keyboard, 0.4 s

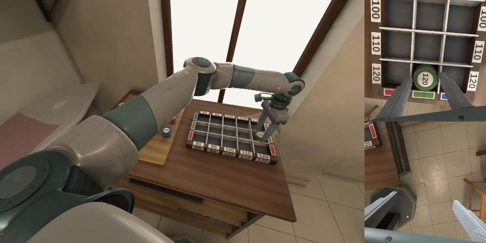R 516 296 67, 0 100 0, 82 0 -57, 128. L 382 516 460, 0 100 0, 1 0 100, 65. Base. Head 35 44. Camera 579, 0 69 72, 100 0 0

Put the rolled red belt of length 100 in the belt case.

L> a66 r11 w21
